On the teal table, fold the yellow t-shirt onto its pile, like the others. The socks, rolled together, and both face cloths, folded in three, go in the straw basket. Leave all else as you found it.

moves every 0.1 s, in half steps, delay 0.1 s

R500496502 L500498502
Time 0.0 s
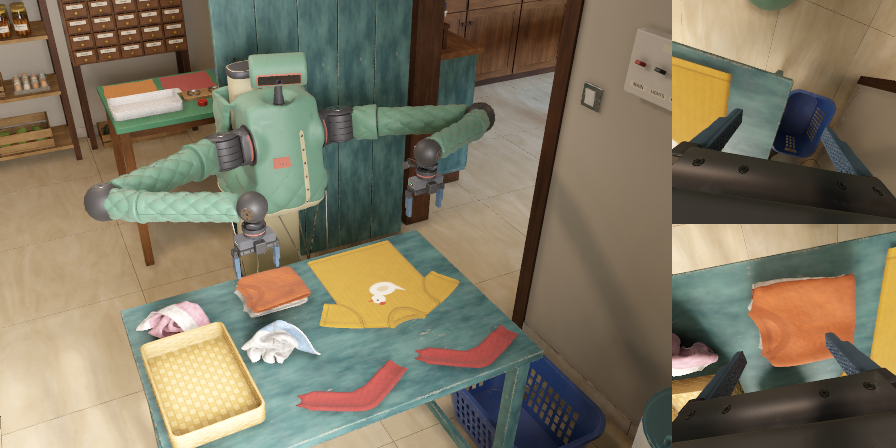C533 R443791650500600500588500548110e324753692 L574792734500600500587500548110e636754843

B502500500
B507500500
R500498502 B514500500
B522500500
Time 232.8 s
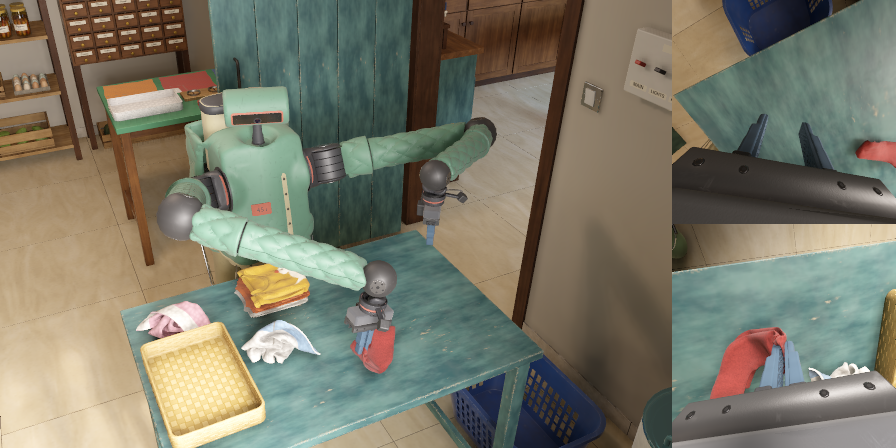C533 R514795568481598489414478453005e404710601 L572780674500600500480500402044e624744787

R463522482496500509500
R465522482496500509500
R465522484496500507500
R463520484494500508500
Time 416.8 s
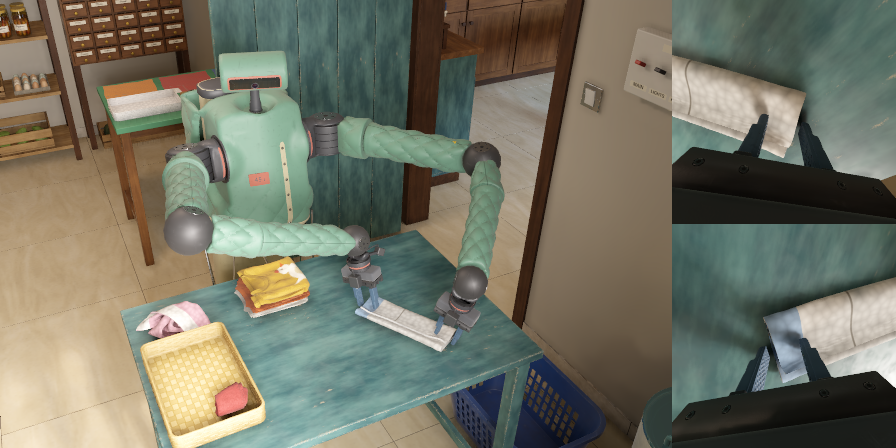C533 R524815638520597486580476445043e410713591 L576815603480597513580524445043e611734718

hold
R498498500
hold
R498500500 L496500501
R498500500 L496502501
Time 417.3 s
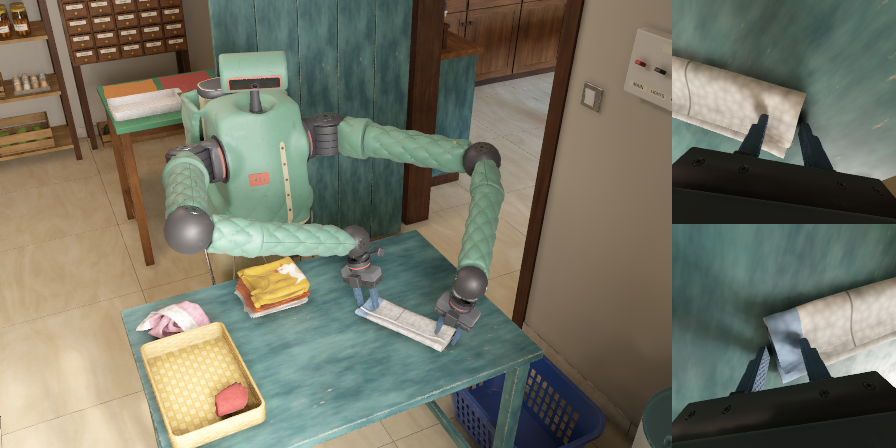C533 R524815638520597486580476445043e410713591 L576815603480597513580524445043e611734718

R498502500 L496502501
R498502500 L497502503
R498502500 L497504503
R500504500500500500495 L497504503502500500495
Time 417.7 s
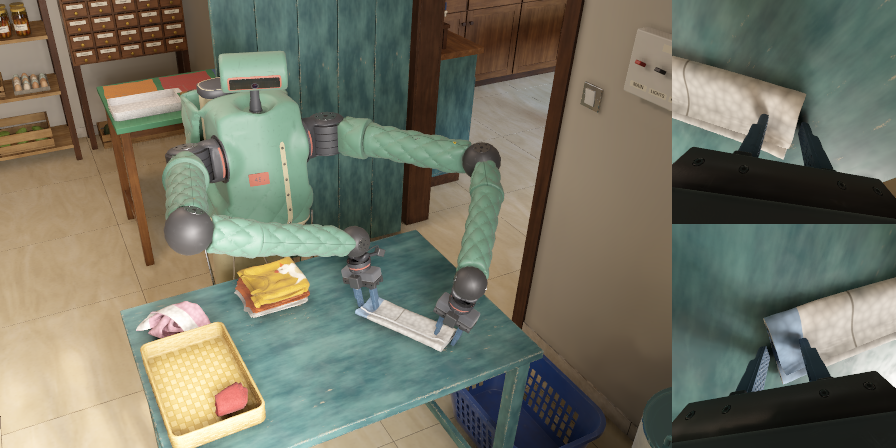C533 R524816638520597486580476445043e411714591 L575816603480597513580523445043e611734718

L495504503
R502504500500500500490 L493502504500500502490
R503502497 L493502504500500502500
R503500497500500498494 L493502506500500500494
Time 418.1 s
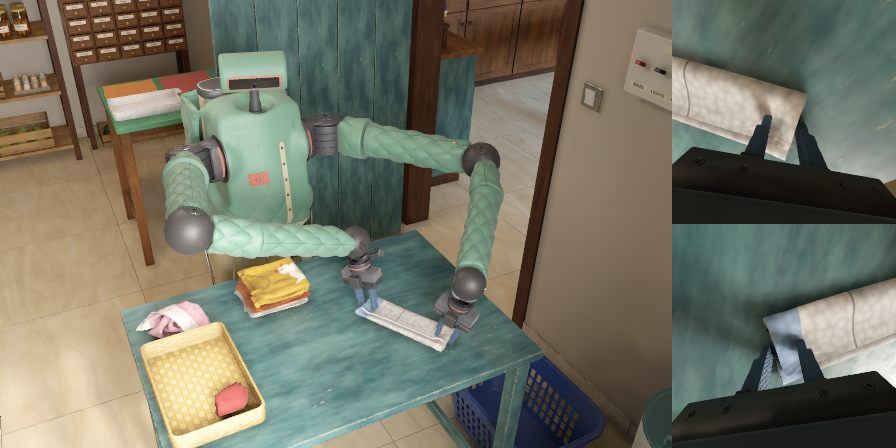C533 R524816638519597487580477445033e411714591 L575816603480597513580524445034e611735718

R503500497 L491502506
R502500500500500498497 L493500506500500500495
R501500498500500500500 L491500504
R501500498500500500494 L493500504500500500496
